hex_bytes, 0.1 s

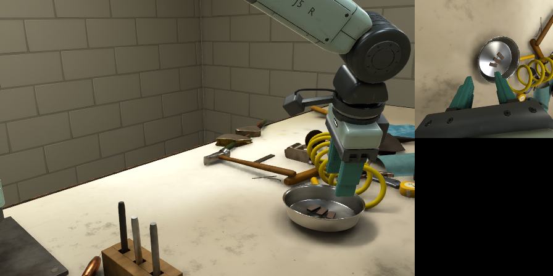R 208 241 574, 1 94 34, 1 -34 94, 44. Camera 1264, -1 28 96, 100 3 0

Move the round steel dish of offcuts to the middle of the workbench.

done
